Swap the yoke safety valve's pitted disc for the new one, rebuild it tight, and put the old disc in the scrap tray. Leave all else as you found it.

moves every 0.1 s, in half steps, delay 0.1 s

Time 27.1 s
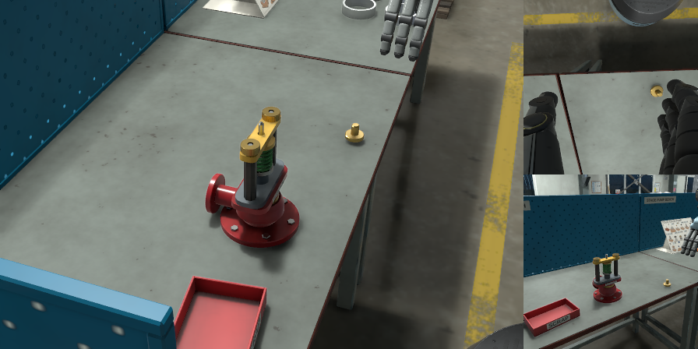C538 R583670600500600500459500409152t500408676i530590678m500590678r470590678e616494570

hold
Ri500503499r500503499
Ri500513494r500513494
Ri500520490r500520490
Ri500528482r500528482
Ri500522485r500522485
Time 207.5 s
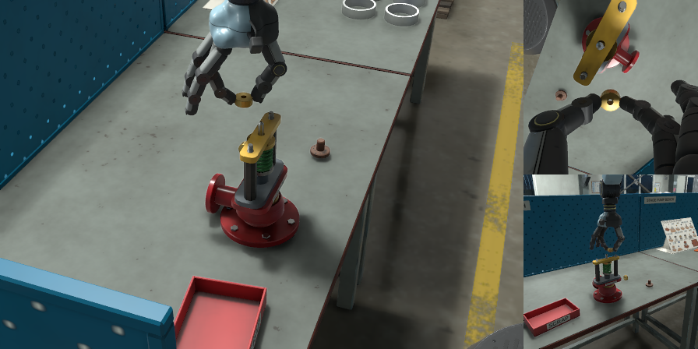C538 R495660515499600500402499482025t500474676i530595676m500522677r470594676e568509473

R513472395
R511492404
R509520434
R505536464
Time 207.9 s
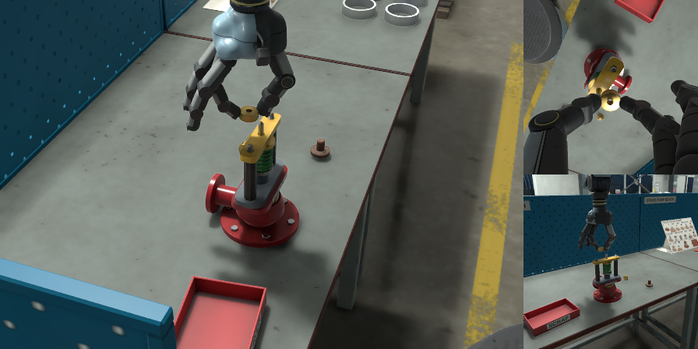C538 R498658496500600501402500482025t500474676i530595676m500522677r470594676e573506462

R501530488
R500510497
hold
hold
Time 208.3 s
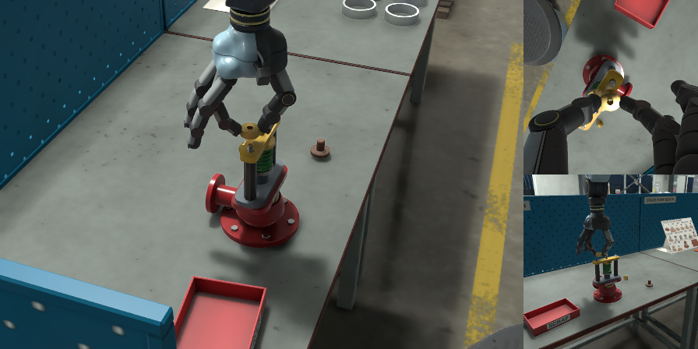C538 R498661495500600500402500482025t500474676i530595676m500522677r470594676e571509461

R501502488
R502504474
R503502472
R501502481
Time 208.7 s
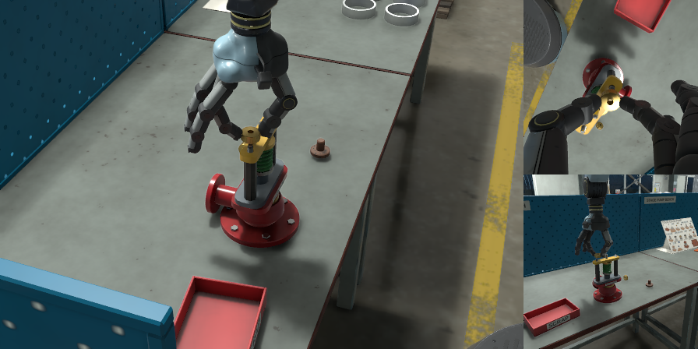C538 R498662491500600500402500482025t500474676i530595676m500522677r470594676e572509459

R500504493
R501508498e498508493
R500510500
R500510500
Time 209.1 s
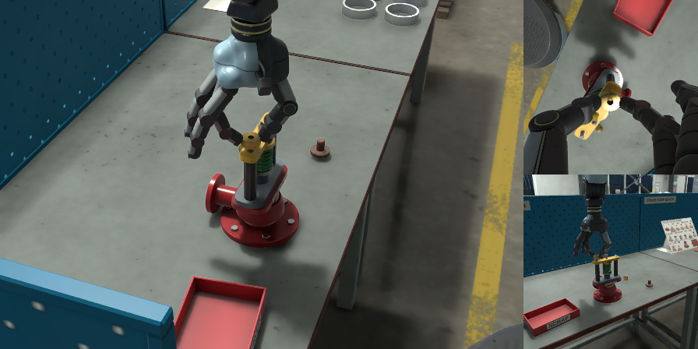C538 R498664490500600500402500482025t500474676i530595676m500522677r470594676e572510458

R500506500
R502502501
hold
hold
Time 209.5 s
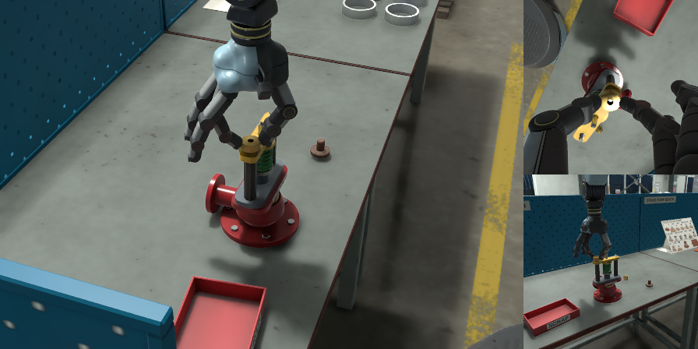C538 R498665490500600500402500482025t500474676i530595676m500522677r470594676e571511458

R502502501
R502504501500506500500
R502502501500536500500
R502500501500570500500
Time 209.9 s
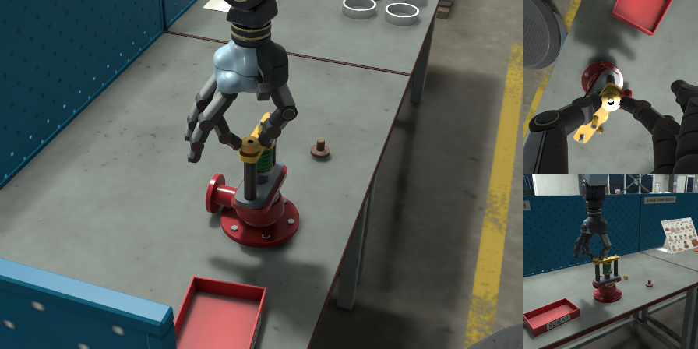C538 R498665490500600500400500491025t500475675i530595676m500523678r470594676e571511457

R501500498500590500500e502524454
R501500498500588500500t500511496m500482494
R501502498500556500500t500504499m500494498
Rt500499500m500501500
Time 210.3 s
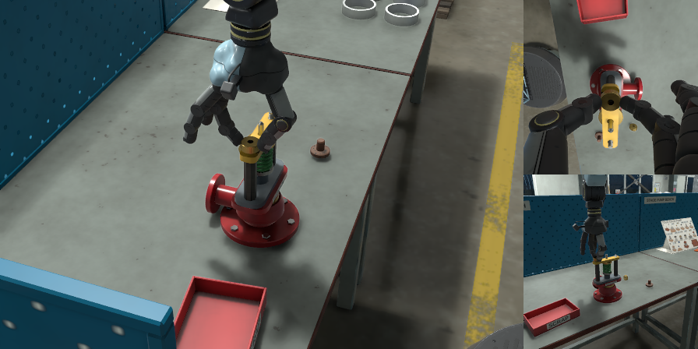C538 R498665490500600500411500545026t500474675i530595676m500523678r470594676e571515450

R500504500499496502500
R500504500499484502500t500499500
R500502500500480500500t500499500m500500499e499500504
R498500503500480500500t500497500i500502499m500503500r500502499
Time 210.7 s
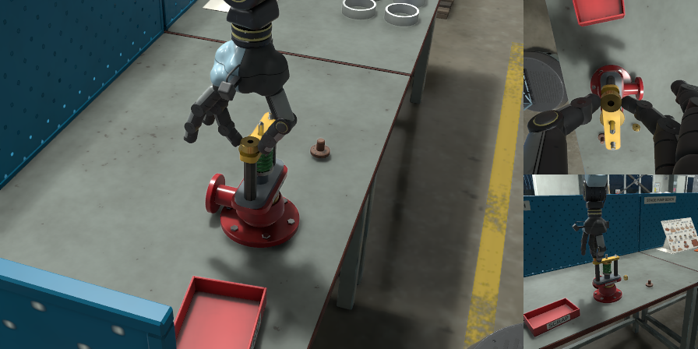C538 R498666490500600500408500539029t500473676i530595676m500525678r470594676e571515451

R488500509500488500500t500495500m500505500
R479498512t500495500
R472500491t500496499m500502500
R473500463t500500499
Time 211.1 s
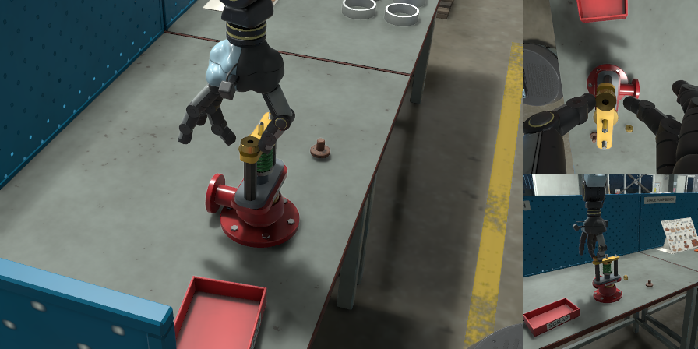C538 R495665490500600500406500534044t500462676i530596675m500530678r470596676e570516452

R507500453t500505499
R545500466t500506499e526476472
R550498500t500504500i500512494r500514493
R529498531i500516491r500517491
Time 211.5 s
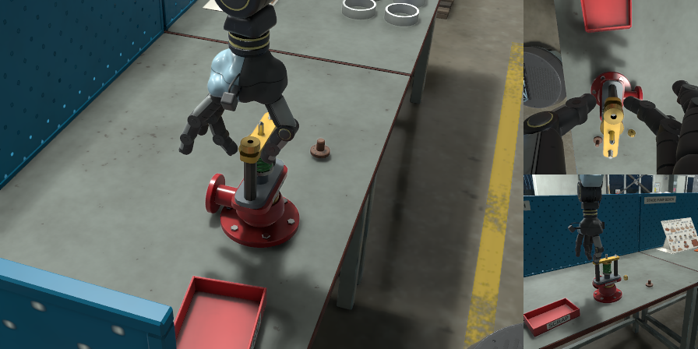C538 R500665484500600500406500534040t500467675i530598674m500530678r470599675e573514447

R518502553i500521488r500516490
R524502562i500514490r500512491
R495500551m500492499r500508493
R455498534i500502498m500492499
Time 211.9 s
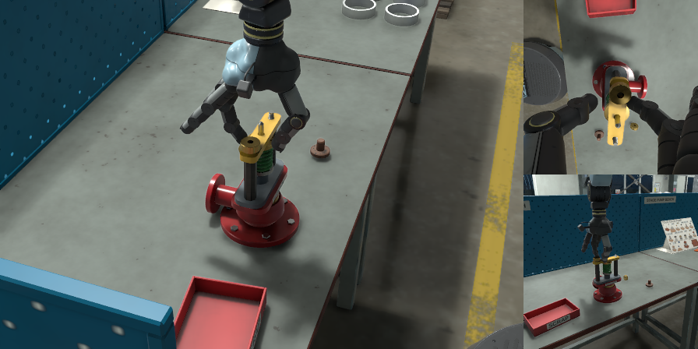C538 R502665494499600500406500534039t500469675i530617664m500531678r470616663e571512454

R447502501i500505496m500498500r500505496e484532495
R470502470i500508494r500505497
R480498446t500501500i500507494m500502500
R476500438i500505496r500502498
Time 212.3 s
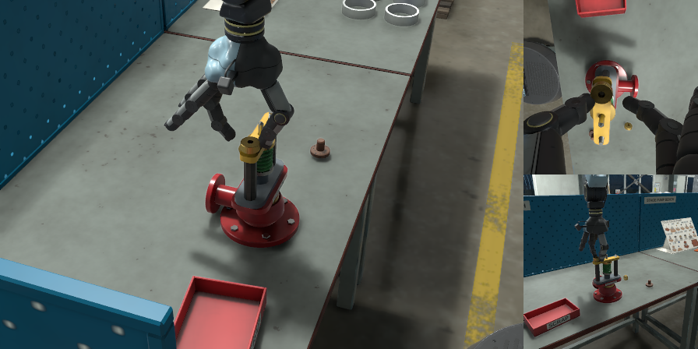C538 R496665491500600500406501534043t500462677i530620661m500529678r470623658e570517452

R504502448t500507499i500504496m500501500
R547500467t500507499
R553496499t500503500r500501499e519474494
R531498533t500501500r500501499e503486512
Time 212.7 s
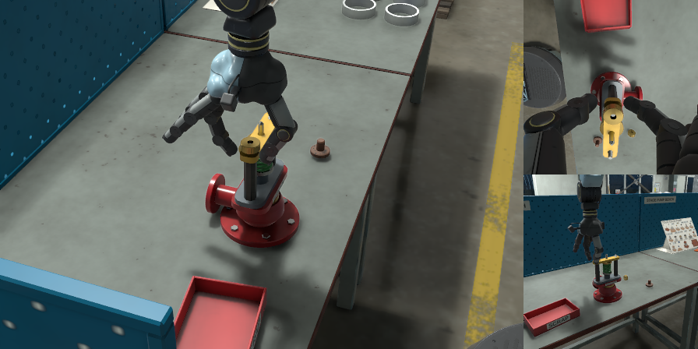C538 R501665484500600500406500534038t500469676i530624658m500530678r470623658e573514448

R518502553t500499500r500501499
R521502563
R494500552m500492498
R455500534m500492498
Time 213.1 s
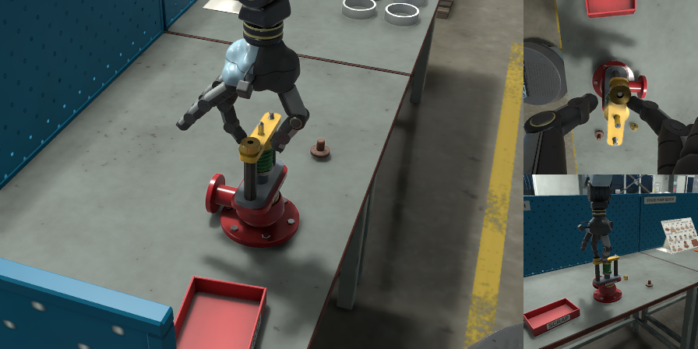C538 R502665494499600500406500534039t500468676i530624657m500531678r470624657e571512454

R448504499m500498500r500501500
R471502469e498520476
R482496447m500502501
R476500438t500505499m500501500
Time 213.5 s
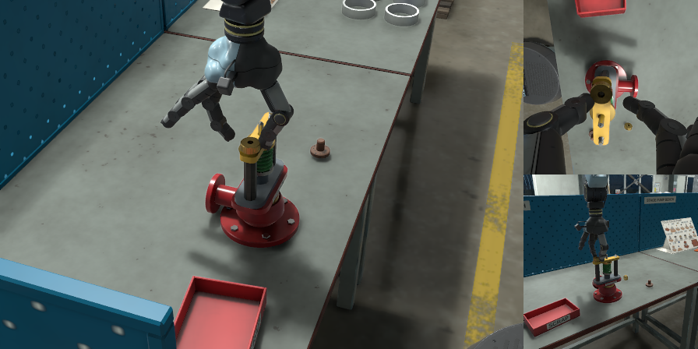C538 R496666491500600500406501534043t500462677i530624657m500529678r470625656e570517452

R504502448t500508499
R545500469t500507499
R554496500t500502500
R530498530e503484512
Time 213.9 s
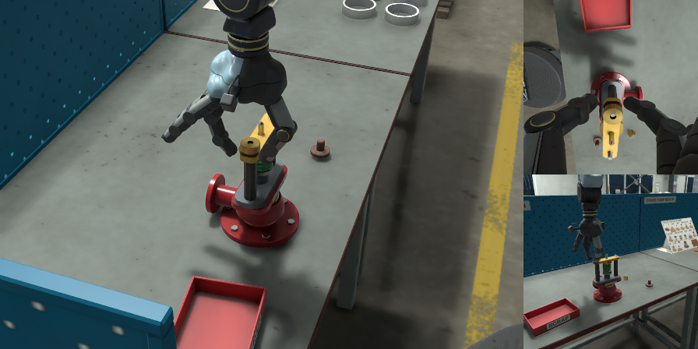C538 R500666484500600500406500534038t500469676i530624657m500531678r470625657e573514448

R518502553t500499500e495492524
R521502563m500494499
R494498552m500492499
R455498534m500492499
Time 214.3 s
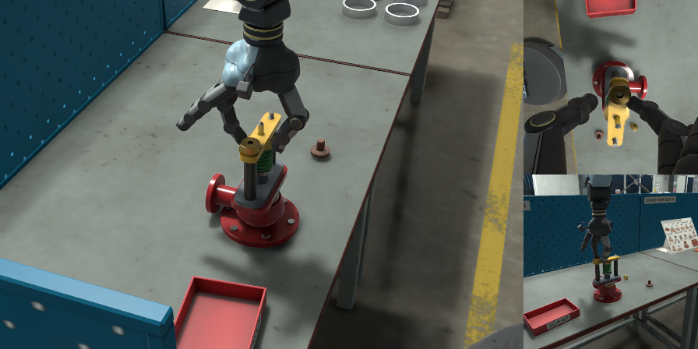C538 R502666494499600500406500534039t500468676i530624657m500531678r470625657e571513454

R450504500m500498500
R471502469m500501500
R480498446e505514464
R476500438t500505499
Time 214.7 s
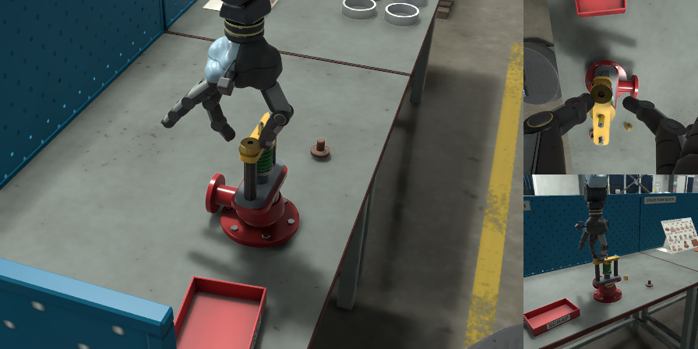C538 R496666491500600500406501534044t500462677i530624657m500529678r470625657e569517452

R506502448t500508499
R545500469t500507499
R553496502t500502500
R526498529
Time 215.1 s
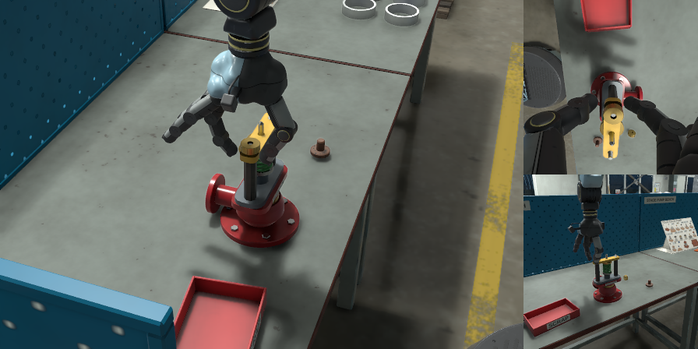C538 R500666484500600500406500534038t500469676i530624657m500531678r470625657e573514448

R494504538t500499500
R485502531m500495499
R488498516m500495499e492514501
Rm500498500e498508496
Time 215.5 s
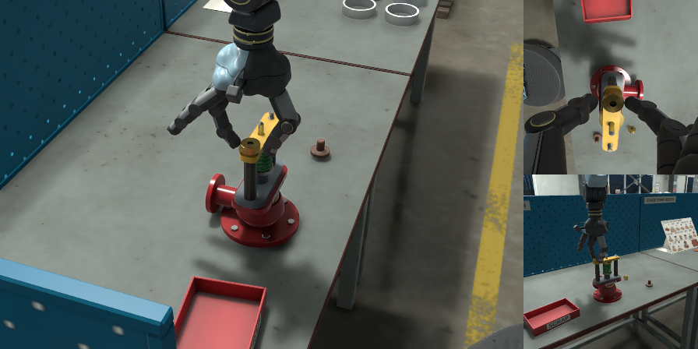C538 R498666490500600500406500534038t500468676i530624657m500530678r470625657e571515451

R498502499
hold
R499500502
R488502509
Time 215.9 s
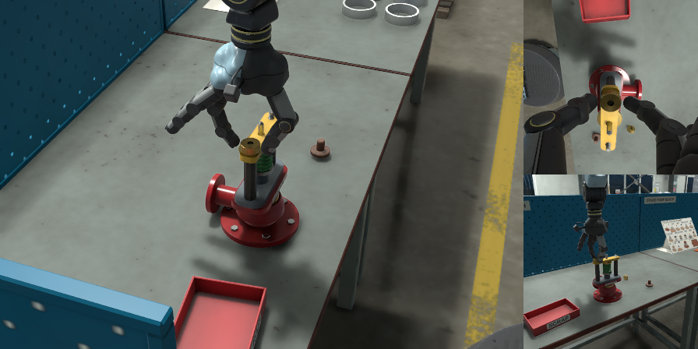C538 R498666490500600500406500534038t500468676i530624657m500529678r470625657e571515451

R479504512
R472504491
R473500463
R506502452t500507499
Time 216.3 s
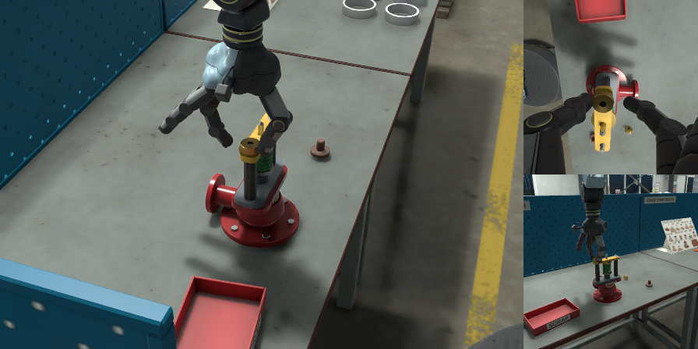C538 R494666487500600500406501534043t500463677i530624657m500529678r470625657e570518450

R545502466t500507499
R552498501t500503499e519474491
R529496531t500501500
R518502553t500499500m500499500
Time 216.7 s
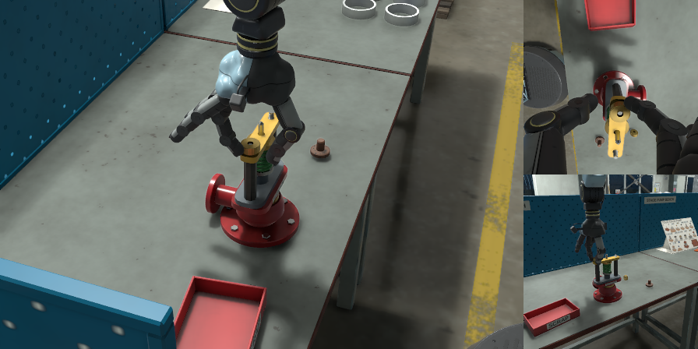C538 R501666485499600500406499534043t500469676i530624657m500535679r470625657e573514449

R522502561t500499500
R494498552m500492498
R455498534m500492498
R448502499m500498499
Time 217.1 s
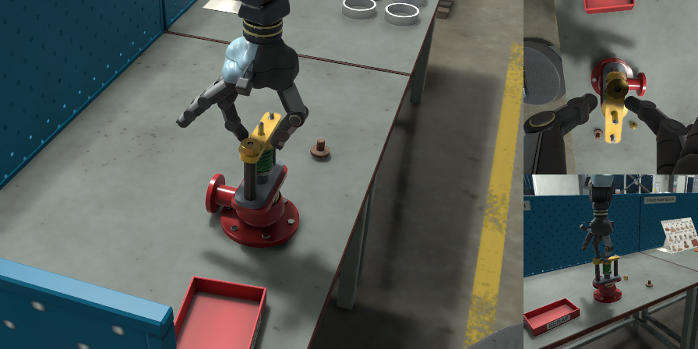C538 R499666496500600500406500534037t500468676i530624657m500529678r470625657e569515455

R474502471m500501500e499518477
R506498462
R515500466502494501500t500505499
R512502484500462500500
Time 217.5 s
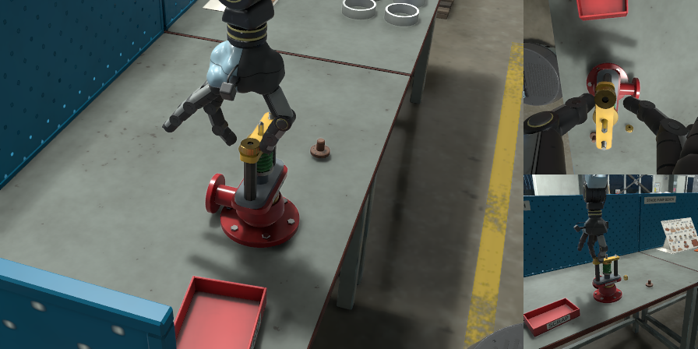C538 R497667490500600500405500532039t500467676i530624657m500529678r470625657e570516452

R507502498500430500500t500502500m500499500
R502500504500426500500t500504500m500496500e497482535
R500500500500442500500t500504500
R500500497500468500500t500505500m500496500
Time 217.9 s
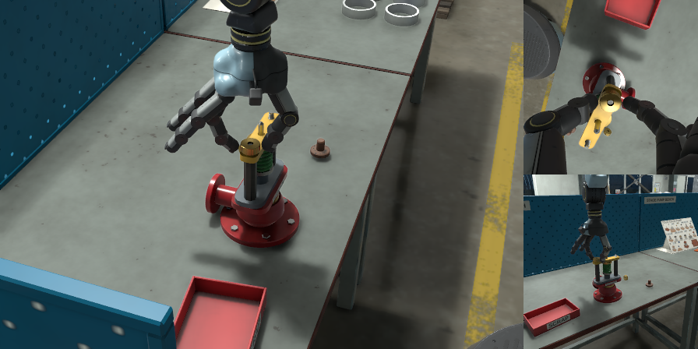C538 R498667489500600500401500487033t500470676i530624657m500527678r470625657e570512458

Rt500504500m500496500
Rt500499500m500496500
Rt500501500m500499500
Rt500511496i500497503m500484494r500498502
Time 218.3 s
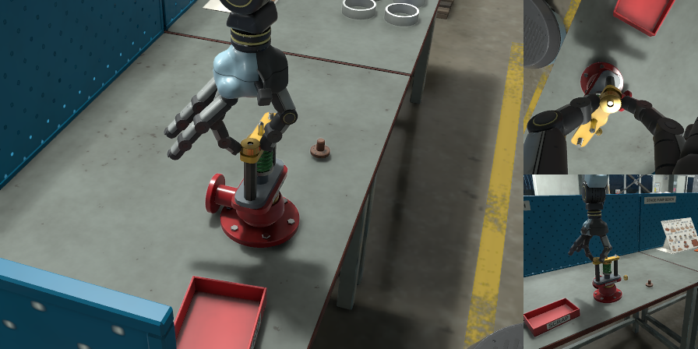C538 R498667489500600500402500482030t500471676i530624657m500524678r470625657e570512458

R502500501t500523491i500493506m500469486r500494505
Rt500530487i500493506m500459479r500491508
Rt500528488i500492506r500491507
R500498500500512500500t500528488i500492506r500492506
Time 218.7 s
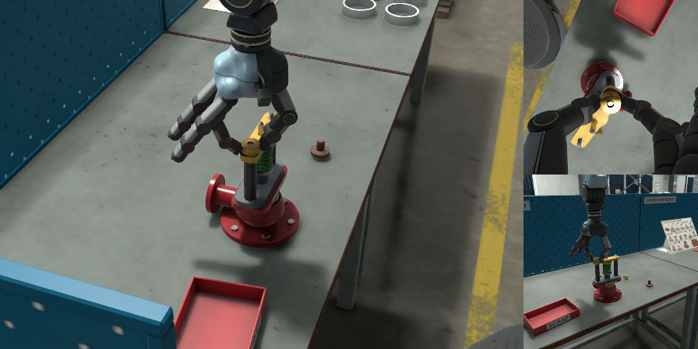C538 R498667489500600500402500482025t500474675i530617663m500523677r470617664e570512458

R500498500500536500500i500492506r500492506
R500498500500554500500i500492505r500492505e501514471
R500498500500560500500i500492505r500492505
R500498503500560500500i500492505
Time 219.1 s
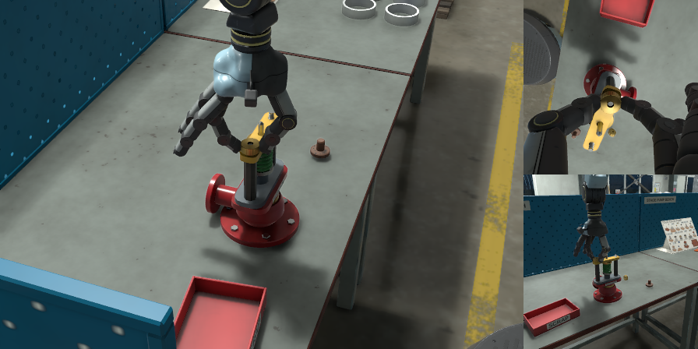C538 R498667489500600500401500514025t500474675i530608670m500523677r470607670e570514454

R500498503500560500500i500492505r500494504e503516470
R502498501500560500500i500492504r500494503
R502498501500560500500
R502498501500560500500e503518472
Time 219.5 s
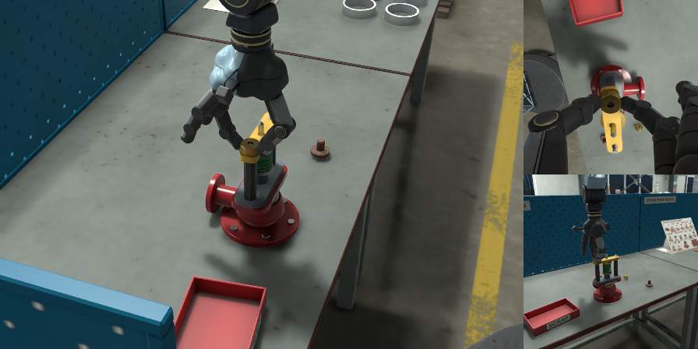C538 R498667490500600500416500555025t500475675i530598675m500523677r470600674e571517448

R502498501500560500500i500496501r500497501
R502498501500546500500i500497501r500496502
R502498501500524500500
hold
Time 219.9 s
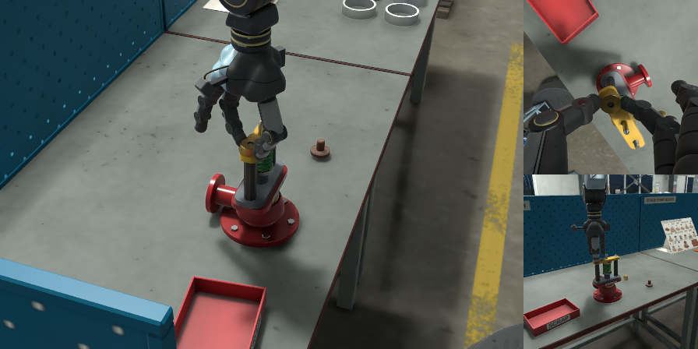C538 R498667490500600500438500578025t500475675i530595676m500523677r470597676e571520444

hold
R502496501t500521492m500468486r500499500
Rt500507498m500489497
Rt500499500m500500501r500501500
R502496501498494499500m500501500
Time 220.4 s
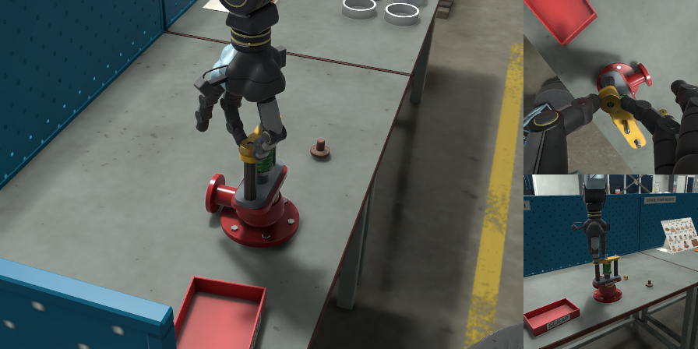C538 R498667490500600501438500579027t500473675i530595676m500524678r470595676e571520444

R500498500498470499500r500501500e499494512
R499500502500442500500t500499500m500500499
R500502500500424500500t500497499m500502499
R499500502500426500500e495480534
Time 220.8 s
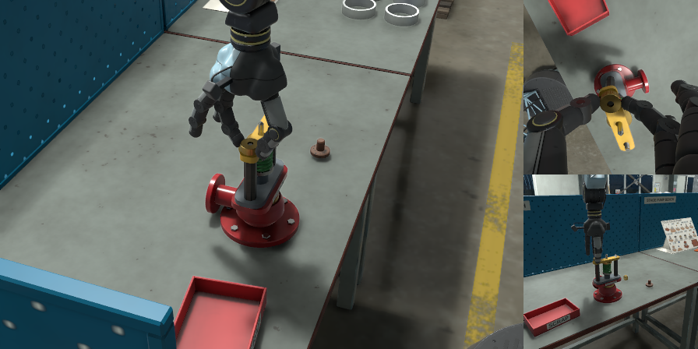C538 R498667489500600500415500553031t500471675i530595676m500526677r470596676e571517448

R490498510500452500500
R477496511t500499500
R471498489
R472498464t500504500
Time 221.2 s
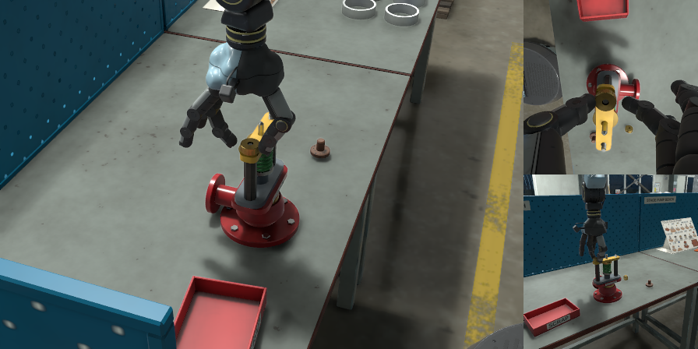C538 R495667490501600500406501533041t500463676i530595676m500527677r470596676e569517452

R507500453t500509499e515496469
R545500466t500510498e526478475
R550498500t500504499i500510495m500501500r500509495e519474494
R528496533t500499501i500517491m500502501r500516491e503484517
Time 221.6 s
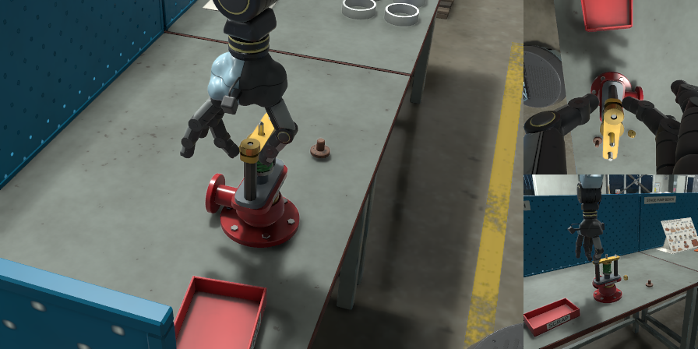C538 R500666484500600500406500534034t500471675i530596675m500529677r470597676e573515447

R520502554i500517491r500516490e493488530
R524502562i500514492r500514491e492490534
R495500551t500499500i500508494m500492499r500508494e483508530
R453500533m500493499e475528521
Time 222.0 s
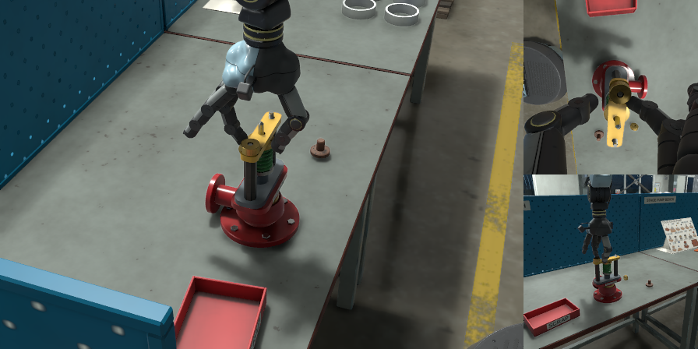C538 R502666494500600500406500534038t500469676i530616664m500530678r470616664e571513454

R448502499i500505496m500498500r500504496e483528500
R471502469t500499500i500508493m500501500r500506495e497518480
R480498446e505512469
R476500438t500505499i500505496r500504497e508512466
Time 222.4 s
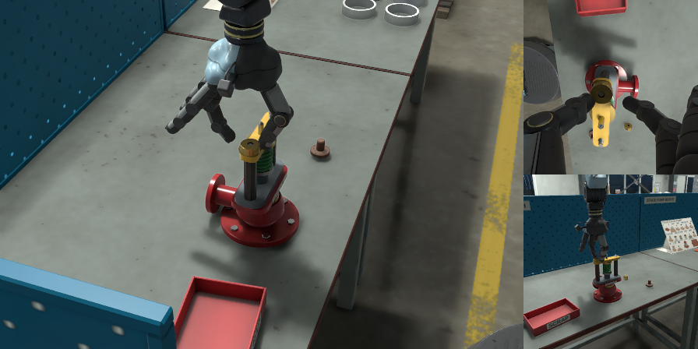C538 R496666491501600500406501533044t500462677i530618663m500529678r470621660e569518452

R504500448t500508499i500502498e518494469
R545500469t500508499e527474477
R552496501t500502500i500505496r500501499e518470499
R526496529i500505496e501484516
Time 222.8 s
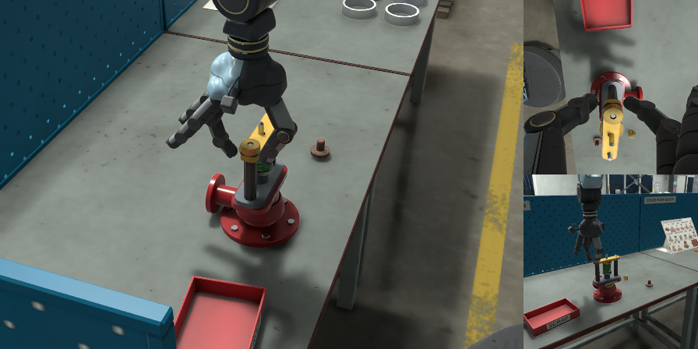C538 R500666484500600500406500534038t500469676i530617664m500530678r470623658e573515447

R495502536t500499500i500505496e489502522
R485502534500494500500i500505496e485510521
R490502517500462500500m500496499
R494502505500430500500t500502500i500503497m500498500r500501499
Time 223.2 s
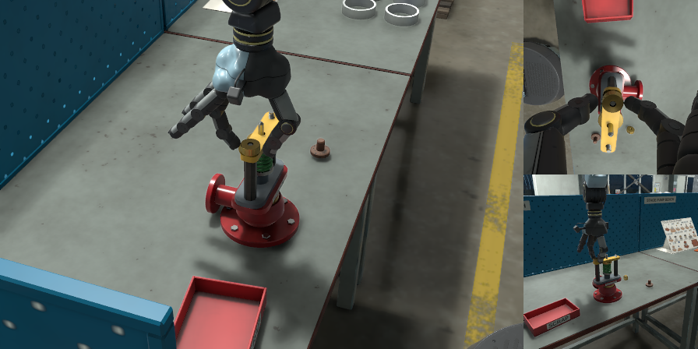C538 R499667489500600500403500524038t500469676i530622659m500530678r470624658e571515452

R497504500500426500500t500505500m500495500
R499498502500442500500
R502498501500470500500t500505500m500495500
R500500500500490500500t500501500m500495500
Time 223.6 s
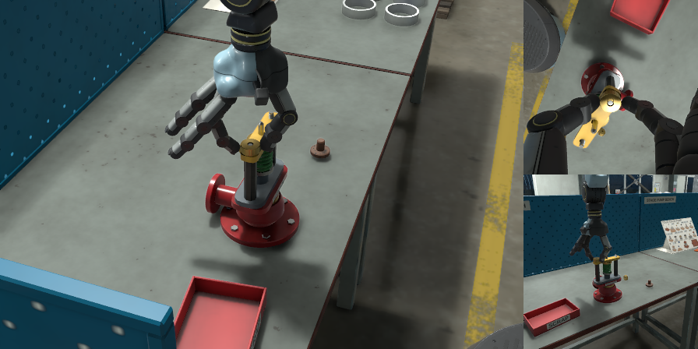C538 R498667490500600500402500482030t500473676i530621660m500526678r470625657e570512459

Rt500499500m500495500
Rt500506498i500503497m500492497r500499501
Rt500518494i500499500m500477491r500494505
Rt500528488i500496503m500463481r500493506
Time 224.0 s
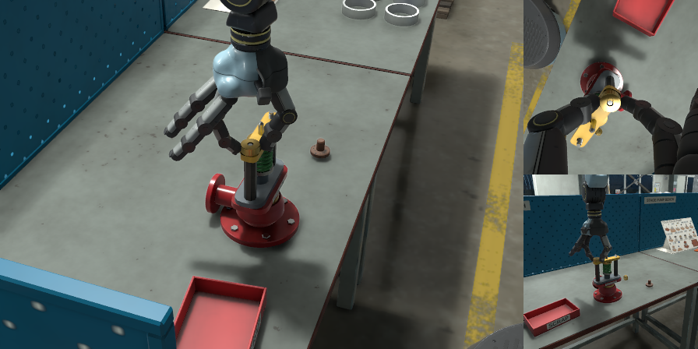C538 R498667490500600500402500482026t500473676i530620661m500523678r470624658e570512459

R502500501500504500500t500530487i500494505m500460479r500492506e501504488
R500498500500524500500i500495504m500459478r500492506
R500498500500546500500i500496503r500492506
R500498500500558500500i500496503r500492505
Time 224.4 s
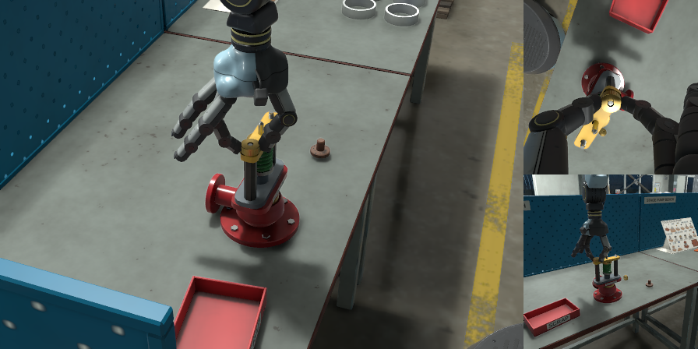C538 R498667490500600500400500498024t500475675i530612667m500523677r470614665e570513456

R500498500500560500500r500492505
R500498500500562500500r500492505
R500498500500562500500i500498501r500492505e502520467
R500498500500560500500r500492505
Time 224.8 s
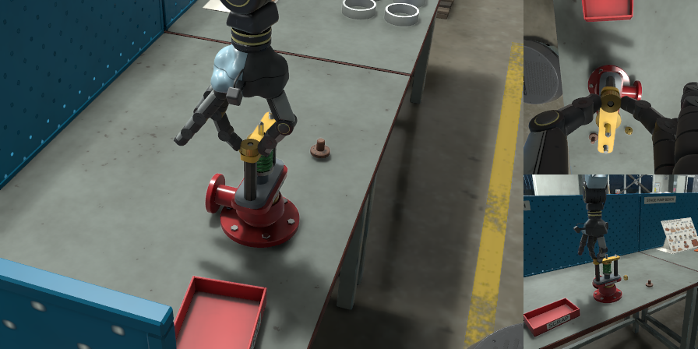C538 R498667490500600500409500541024t500475675i530609670m500523677r470604671e571516450

R500498500500560500500r500491504
R500498500500560500500i500497501
R499498502500558500500i500496502r500495502e503518472
R500498500500538500500i500495503
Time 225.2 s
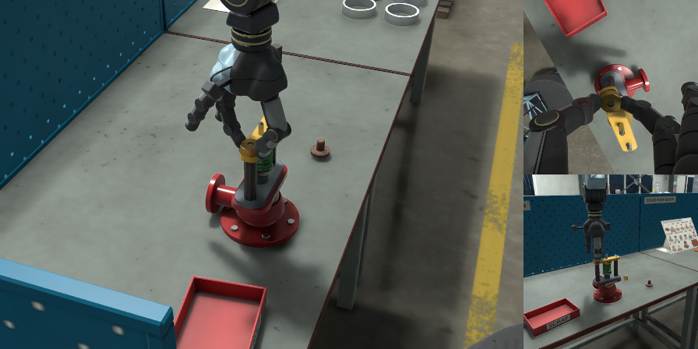C538 R498667490500600500433500574024t500475675i530605672m500523677r470595676e571520445

Ri500494503
hold
hold
R500500500500500500500i500497501
